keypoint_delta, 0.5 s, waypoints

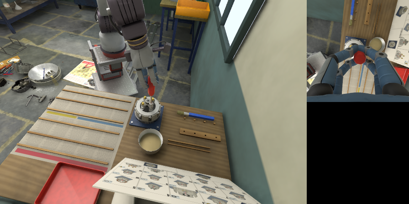R 12 369 402, 28 96 -2, -1 -1 -100, 0, tips 19 -4 143, 18 5 145, -18 13 148, -18 -6 144. Camera 626, 4 77 64, 100 -5 0

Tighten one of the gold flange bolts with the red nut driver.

R501500514513496470497496473t499524483i500461468m500453465r500539471
